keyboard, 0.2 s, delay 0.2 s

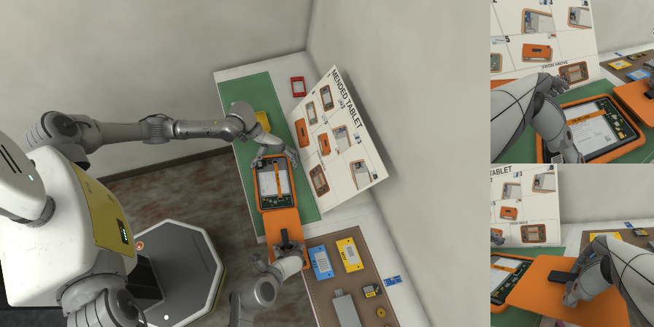R 74 1039 182, -8 74 66, 99 0 11, 7, tips 17 35 122, 19 66 124, 7 49 67, -11 47 60. L 43 1015 444, 0 82 -57, -100 -3 -5, 104, tips 7 26 126, 25 -128 125, 7 -128 126, -11 -128 122. Base. Camera 1075, -5 91 42, 100 6 0

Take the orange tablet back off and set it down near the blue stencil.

R> d1 f7 w1 x7 thumb 0 -1 0 index -1 2 1 ring 0 1 0
